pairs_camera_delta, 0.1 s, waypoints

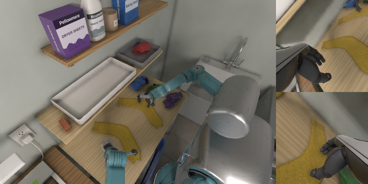R 45 88 1135, -3 66 75, -82 -44 36, 61, tips 15 9 124, 21 84 125, 4 85 125. L -136 308 755, -3 67 74, 58 62 -53, 37, tips 15 -21 124, 21 -73 125, 4 -73 125. Base. Camera 1787, 3 -66 -75

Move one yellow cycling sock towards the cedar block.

R: position x=+0 y=+2 z=+2 rotation rx=+0.1 ry=+0.0 rz=+0.1 grip=+1 thumb thumb_x=+0 thumb_y=+0 thumb_z=+0 index index_x=+0 index_y=+0 index_z=+0 middle middle_x=+0 middle_y=-1 middle_z=+0 | L: position x=+0 y=+0 z=+0 grip=+1 thumb thumb_x=+0 thumb_y=+0 thumb_z=+0 index index_x=+0 index_y=+0 index_z=+0 middle middle_x=+0 middle_y=-1 middle_z=+0 | base forward=+0 left=+0 turn_left=+0.0
